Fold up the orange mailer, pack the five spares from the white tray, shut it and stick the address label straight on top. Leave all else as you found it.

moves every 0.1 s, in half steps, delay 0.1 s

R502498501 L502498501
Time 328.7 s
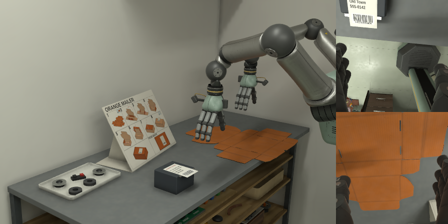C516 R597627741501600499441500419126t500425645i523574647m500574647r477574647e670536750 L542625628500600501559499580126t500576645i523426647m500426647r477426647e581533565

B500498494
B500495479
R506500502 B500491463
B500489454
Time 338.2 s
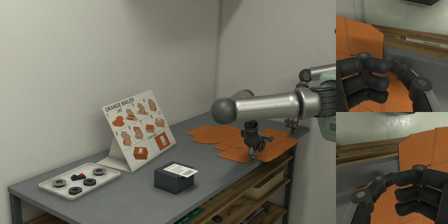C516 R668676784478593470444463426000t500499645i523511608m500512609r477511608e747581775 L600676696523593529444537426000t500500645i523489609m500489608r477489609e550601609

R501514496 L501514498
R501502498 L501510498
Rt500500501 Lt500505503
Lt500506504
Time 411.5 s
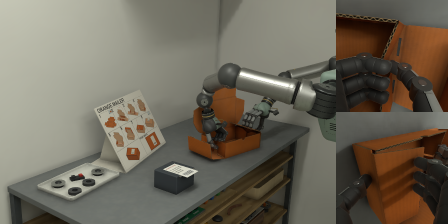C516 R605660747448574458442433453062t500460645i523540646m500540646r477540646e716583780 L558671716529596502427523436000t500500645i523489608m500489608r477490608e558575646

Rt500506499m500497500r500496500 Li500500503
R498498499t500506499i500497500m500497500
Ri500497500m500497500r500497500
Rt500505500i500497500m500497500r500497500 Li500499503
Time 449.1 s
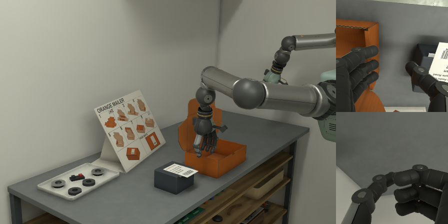C516 R630629794478594526425500434000t500499645i523511608m500511608r477511608e719549771 L535649642501600510440508421040t500530645i523471647m500472647r477472647e561572568

L490492484
hold
hold
hold
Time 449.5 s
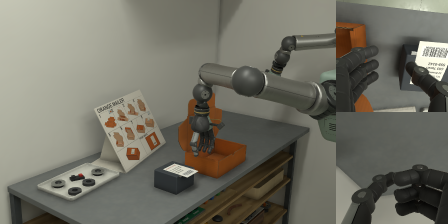C516 R630629794478594526425500434000t500499645i523511608m500511608r477511608e719549771 L532647638500600500440501420040t500530645i523471647m500472647r477472647e561565572

Rt500493503i500502508m500502508r500502508
Rt500471507i500515527m500515527r500515527
Rt500447506i500541538m500541538r500541538
Rt500437498i500557528m500557528r500557528 L503498499
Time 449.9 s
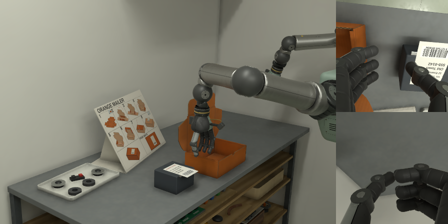C516 R630629794478594526425500434005t500492649i523514620m500514620r477514620e719549771 L532647638500600500440500420040t500530645i523471647m500472647r477472647e561565572

Rt500450493i500543511m500543511r500543511
Rt500468492
Ri500509498m500510498r500509498
Rt500493497m500506499
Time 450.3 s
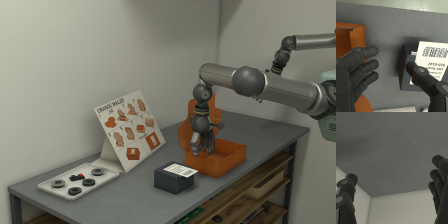C516 R630629793478594526425500434119t500431648i523568648m500568648r477569648e719549771 L532647638500600500440500420040t500530645i523471647m500472647r477472647e561565572

hold
B500504498
B499511495
B498521491
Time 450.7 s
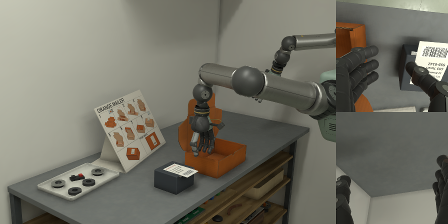C516 R631629793478594526424500434126t500425645i523573647m500574647r477574647e719549770 L532647638500600500440500420040t500530645i523471647m500472647r477472647e561565572

B497530487
B497539482
B496546479
B496553476
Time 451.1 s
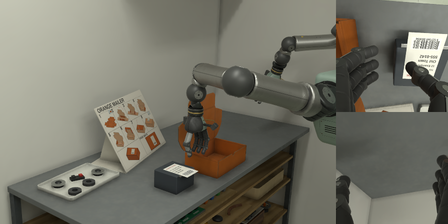C516 R629629786479594527422500437126t500424645i523573647m500574647r477574647e716549759 L524647635500600500437500422040t500530645i523471647m500472647r477472647e550566567

B495558474
B495562473
B495565471
B495566470
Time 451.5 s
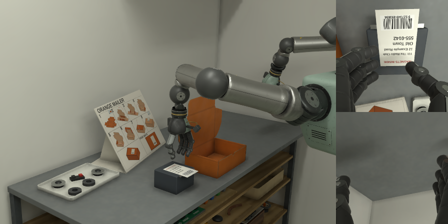C516 R624629771481594528417500444126t500424645i523573647m500574647r477574647e709549738 L507647629500600500431500428040t500530645i523471647m500472647r477472647e528565559

B495569469
B496566470
B496564471
B495561473
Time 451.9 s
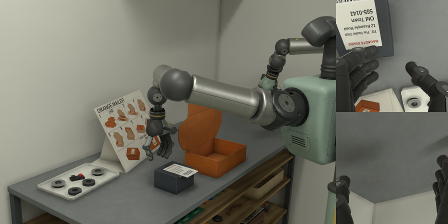C516 R616629754484594530412500452126t500424645i523573647m500574647r477574647e698549713 L487648623500600500425501434040t500530645i523471647m500472647r477472647e502565553

B495555475
B496551477
B497544480
B497536484
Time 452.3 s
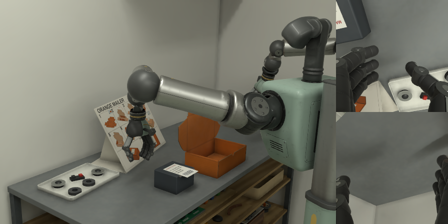C516 R609629741486594531409500459126t500424645i523573647m500574647r477574647e687550694 L470648620500600500420501440040t500530645i523471647m500472647r477472647e479565549

B497527488
B498518492
B499508496
hold
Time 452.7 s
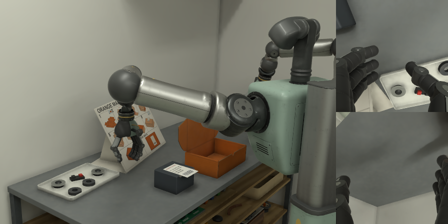C516 R605629734488594532407501463126t500424645i523573647m500574647r477574647e681550684 L461648619501600500417501444040t500530645i523471647m500472647r477472647e467565548

hold
hold
hold
L483502507500492500500
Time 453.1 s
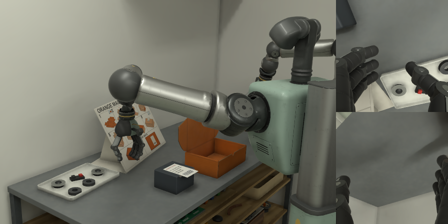C516 R606629735487594532407500463126t500424645i523573647m500574647r477574647e681549684 L461647620500600500417500444040t500530645i523471647m500472647r477472647e467565548

L466506521500482500500
L452508531500476500500
R504500501 L444510537499472502500
L439510539499468502500
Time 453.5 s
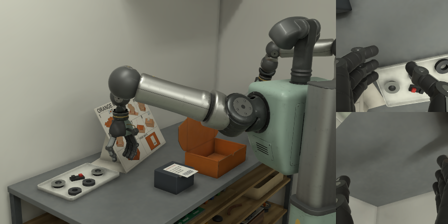C516 R605629734488594532407500463126t500424645i523573647m500574647r477574647e681549684 L454649624501600500424501435040t500530645i523471647m500472647r477472647e467564553

L435510540501468503500
L433508544501472503500e508494574
L431506551501478503500e513496590
L435502557501488503500e517504598
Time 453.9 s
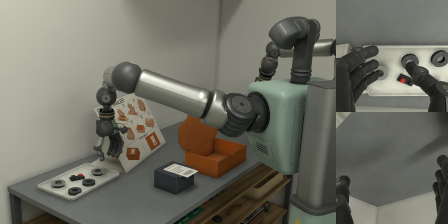C516 R605629734488594532407500463126t500424645i523573647m500574647r477574647e681549684 L439652633501600500442500419040t500530645i523471647m500472647r477472647e468563567

L445500554e521510599
L457496543502498501500
L472496529
L486496510
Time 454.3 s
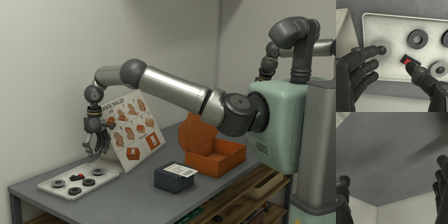C516 R605629735488594532407500463126t500424645i523573647m500574647r477574647e681549684 L427652646501600500446501416040t500530645i523471647m500472647r477472647e472564587

L497496501499500502500
hold
hold
L512498508
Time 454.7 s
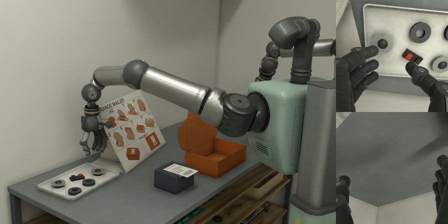C516 R605629734488594532407500463126t500424645i523573647m500574647r477574647e681549684 L425652647500600500447500415040t500530645i523471647m500472647r477472647e473565591

L519498519
L522498524
L520498523
L522498524
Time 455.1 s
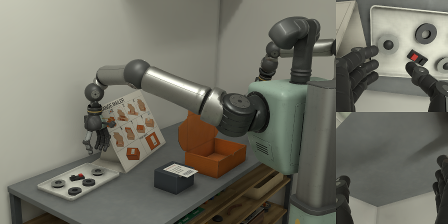C516 R605629734488594532407500463126t500424645i523573647m500574647r477574647e681549684 L428652651500600500447500415040t500530645i523471647m500472647r477472647e474565593

L522498524
L522498524m500499500
L519498521
L513498511
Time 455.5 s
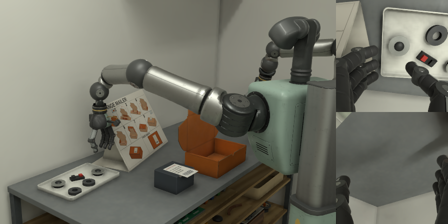C516 R605629734488594532407500463126t500424645i523573647m500574647r477574647e681549684 L432652656500600500447500415040t500530645i523471647m500472647r477472647e476565597

hold
hold
Lm500498500
L499498496m500499500
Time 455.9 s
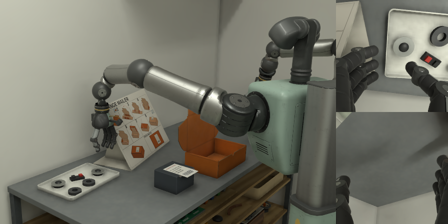C516 R605629734488594532407500463126t500424645i523573647m500574647r477574647e681549684 L433652658500600500447500415041t500530645i523471647m500472647r477472647e476565598

L488498479500498500500
L476500465500494500500
L474504464500482500500
L478506472500468500500m500501500
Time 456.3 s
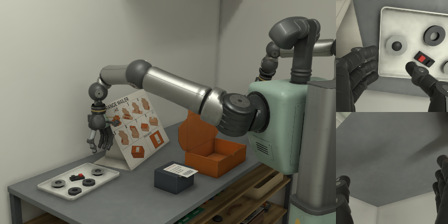C516 R605629734488594532407500463126t500424645i523573647m500574647r477574647e681549684 L429653654500600500450500413041t500530645i523471647m500471647r477472647e475566596

L480508479501464503500
L483510482499464502500
L483508482500464500500
L484508484500462500500
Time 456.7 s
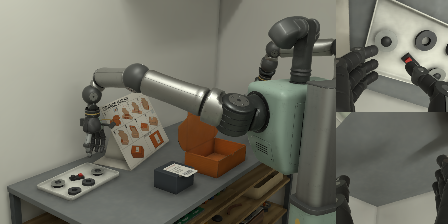C516 R605629734488594532407500463126t500424645i523573647m500574647r477574647e681549684 L424655649500600500475500403041t500530645i523471647m500472647r477472647e473569594

L485508482500464500500
L485508482499464502500
L483508482499464502500
L483508482502464501500
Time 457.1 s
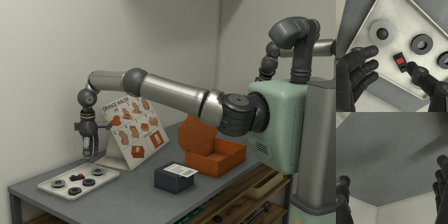C516 R605629734488594532407500463126t500424645i523573647m500574647r477574647e681549684 L420657646500600500503500400041t500530645i523471647m500472647r477472647e472572594

L485508482502464501500
L483508482499462502500
L483508482499464502500e505516516
L485508482500464500500
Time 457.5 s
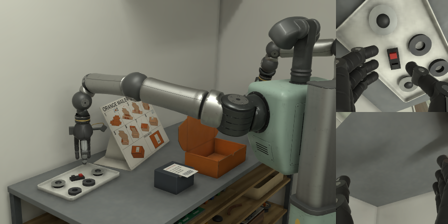C516 R605629734488594532407500463126t500424645i523573647m500574647r477574647e681549684 L415660643500600500531500405041t500530645i523471647m500472647r477472647e472576595

L487506483500466500500
L490506486500472500500
L497502491499484502500
hold
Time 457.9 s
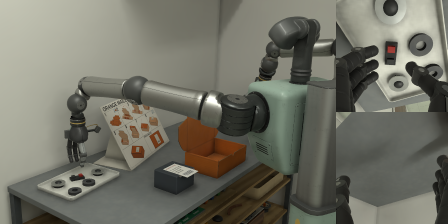C516 R605629734488594532407500463126t500424645i523573647m500574647r477574647e681549684 L412662640501600500552500415041t500530645i523471647m500472647r477472647e473580598

L505496497502500501500
hold
hold
hold
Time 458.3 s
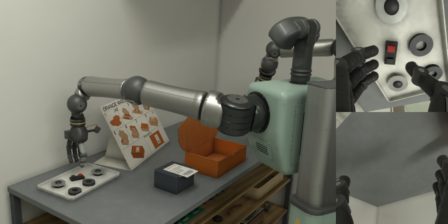C516 R605629734488594532407500463126t500424645i523573647m500574647r477574647e681549684 L412661640500600500553500415041t500530645i523471647m500472647r477472647e472580597

hold
hold
L506498496
hold
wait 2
